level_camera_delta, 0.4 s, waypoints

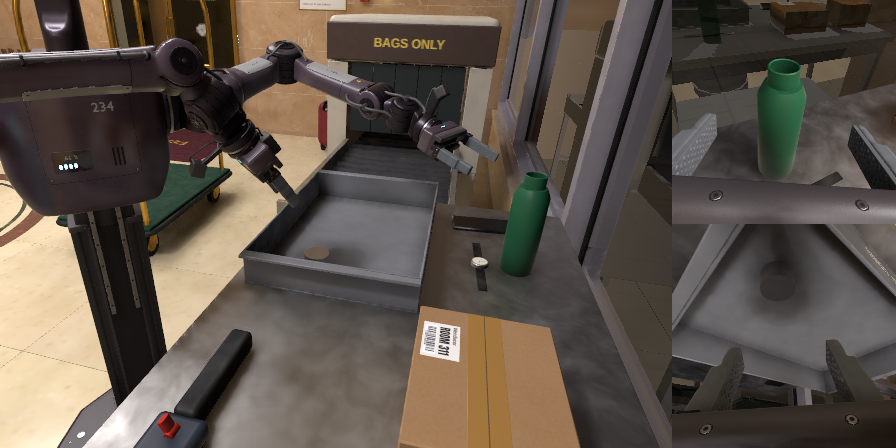R -91 315 776, 50 82 28, -50 0 87, 68. L 303 282 885, 70 31 -64, -68 0 -74, 110. Camera 495, 1 44 90, 100 -2 0

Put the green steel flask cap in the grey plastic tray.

R491488494500500500500 L501501501500500500500
